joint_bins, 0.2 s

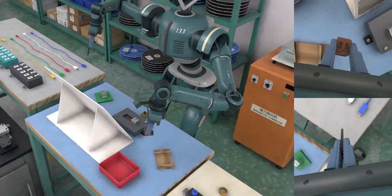R joints 92 102 -79 131 -93 91 -108, 319 -424 177, 24 -9 -97, -67 -73 -10, 5. L joints 58 49 -49 98 -108 94 -3, 512 256 96, 17 -16 -97, -66 -75 1, 26. Torso joints 343. Base. Camera 1211 961 956, -57 -59 -58, -73 68 2

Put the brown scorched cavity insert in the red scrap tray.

128 128 128 128 128 128 128 0 135 121 127 100 114 124 145 1 128 128 128 128
